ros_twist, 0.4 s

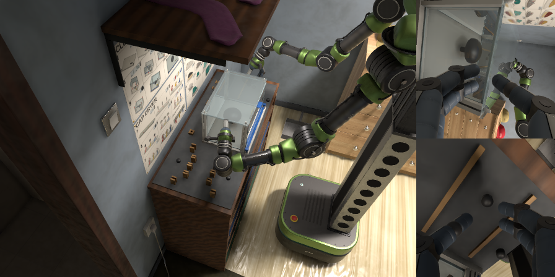R 613 -341 883, 0 0 -100, -71 -71 0, 32, tips 0 -25 145, 12 24 147, -12 24 147. L 605 239 1041, 27 -87 -41, 10 -40 91, 16, tips 0 17 145, 12 -16 147, -12 -16 146. Base. Camera 327 1165 2105, 24 -60 -76, -93 -36 0

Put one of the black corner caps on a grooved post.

right_twist: {linear: {x: 0.000, y: -0.003, z: -0.042}, angular: {x: 0.00, y: 0.00, z: 0.00}}
right_gripper: {position: 0.031}
right_thumb: {thumb_x: 0.000, thumb_y: 0.000, thumb_z: 0.000}
right_index: {index_x: 0.000, index_y: 0.000, index_z: 0.000}
right_middle: {middle_x: 0.000, middle_y: 0.000, middle_z: 0.000}
left_twist: {linear: {x: 0.000, y: 0.000, z: 0.000}, angular: {x: 0.00, y: 0.00, z: 0.00}}
left_gripper: {position: 0.015}
left_thumb: {thumb_x: 0.000, thumb_y: 0.000, thumb_z: 0.000}
left_index: {index_x: 0.000, index_y: 0.000, index_z: 0.000}
left_middle: {middle_x: 0.000, middle_y: 0.000, middle_z: 0.000}
cmd_vel: {linear: {x: 0.000, y: 0.000}, angular: {z: 0.000}}
